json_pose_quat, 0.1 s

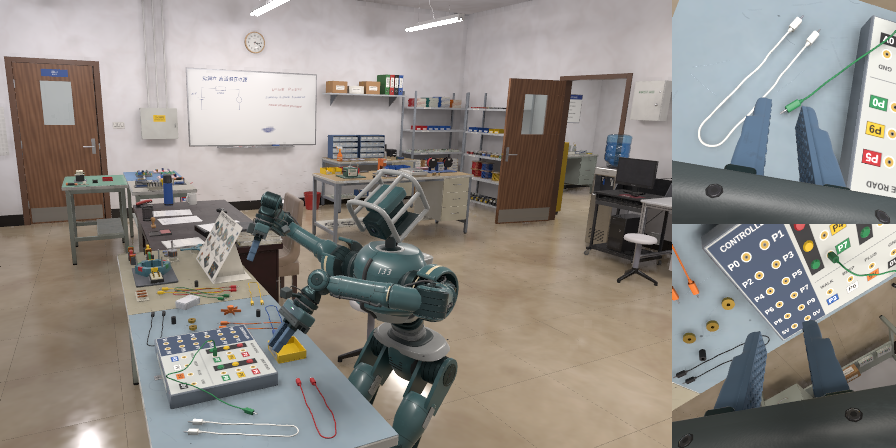R 386 -330 321, 43 1 -90, 49 83 24, 30. L 579 83 211, 63 -16 -76, -25 -97 0, 21. Base. Camera 1307 1097 846, -66 -71 -23, -74 68 2
{"right": {"position": [0.386, -0.330, 0.321], "rotation": [0.211, 0.279, 0.934, 0.068], "gripper": 0.030}, "left": {"position": [0.579, 0.083, 0.211], "rotation": [0.042, 0.932, -0.118, 0.341], "gripper": 0.021}, "base": [0.000, 0.000, 0.000]}

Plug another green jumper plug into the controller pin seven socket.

{"right": {"position": [0.387, -0.328, 0.321], "rotation": [0.212, 0.279, 0.934, 0.066]}, "left": {"position": [0.580, 0.085, 0.211], "rotation": [0.044, 0.932, -0.117, 0.341]}, "base": [0.009, 0.024, 0.056]}
